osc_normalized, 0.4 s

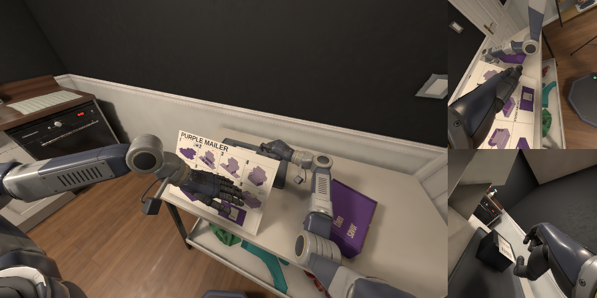R 662 -160 132, 53 51 -67, 26 66 71, 17, tips 16 25 107, 17 70 108, 6 43 75, -10 41 66, -21 39 60. L 343 64 198, 0 0 -100, -12 99 0, 30, tips 55 -104 74, 27 -144 97, 4 -153 102, -17 -145 97, -40 -123 85. Base. Head 3 40. Camera 119 4 615, 76 4 -65, 5 -100 0

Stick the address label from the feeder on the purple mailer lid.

[0.100, 0.096, -0.125, -0.001, 0.004, 0.005, 0.64, 0.000, 0.000, 0.000, 0.000, 0.000, 0.000, 0.000, 0.000, 0.000, 0.000, 0.000, 0.000, 0.000, 0.000, 0.000, 0.000, 0.000, 0.000, 0.000, 0.000, 0.000, 0.38, 0.000, 0.000, 0.000, 0.000, 0.000, 0.000, 0.000, 0.000, 0.000, 0.000, 0.000, 0.000, 0.000, 0.000, 0.000, 0.000, 0.000, 0.000, 0.000, 0.000]
